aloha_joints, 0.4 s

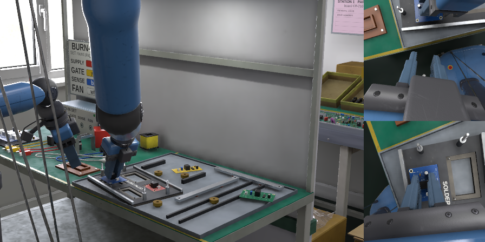R joints -46 19 65 17 -62 140, 423 217 45, 8 45 -89, 99 -17 0, 17. L joints 6 -36 129 0 -69 -32, 307 241 104, 40 5 -91, -40 -89 -22, 29. Torso joints 830. Base. Camera -534 -978 572, 70 67 -24, 69 -72 0
[0.108, -0.622, 2.249, -0.003, -1.208, -0.567, 0.31, -0.797, 0.335, 1.132, 0.296, -1.090, 2.452, 0.18, 0.830, 0.000, 0.000, 0.000]

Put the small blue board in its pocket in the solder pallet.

[0.109, -0.622, 2.249, -0.002, -1.208, -0.568, 0.31, -0.795, 0.347, 1.085, 0.302, -1.057, 2.439, 0.14, 0.830, 0.000, 0.000, 0.000]
